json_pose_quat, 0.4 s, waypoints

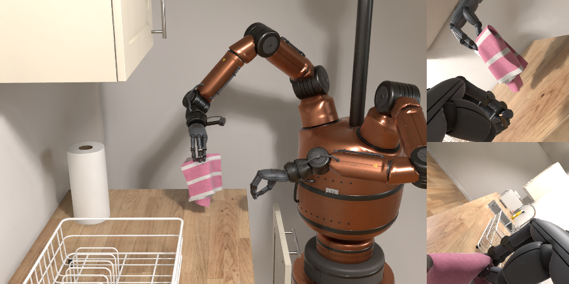R 613 -138 1095, 27 31 -91, 61 67 41, 1, tips 13 24 104, 19 38 104, 6 38 106, -10 38 102. L 515 -4 987, 36 -34 -87, -63 60 -50, 0, tips 11 -38 102, 19 -42 105, 3 -42 106, -10 -42 102. Camera 1668 1024 1694, -65 -68 -33, -72 69 -1
{"right": {"position": [0.613, -0.138, 1.095], "rotation": [0.071, 0.352, 0.912, 0.198], "gripper": 0.001, "thumb": [0.013, 0.024, 0.104], "index": [0.019, 0.038, 0.104], "middle": [0.006, 0.038, 0.106], "ring": [-0.010, 0.038, 0.102]}, "left": {"position": [0.515, -0.004, 0.987], "rotation": [0.103, -0.379, 0.889, -0.235], "gripper": 0.000, "thumb": [0.011, -0.038, 0.102], "index": [0.019, -0.042, 0.105], "middle": [0.003, -0.042, 0.106], "ring": [-0.010, -0.042, 0.102]}}

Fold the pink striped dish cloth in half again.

{"right": {"gripper": 0.000, "thumb": [0.015, 0.045, 0.097], "index": [0.016, 0.027, 0.099], "middle": [0.004, 0.032, 0.102]}, "left": {"middle": [0.003, -0.041, 0.105]}}
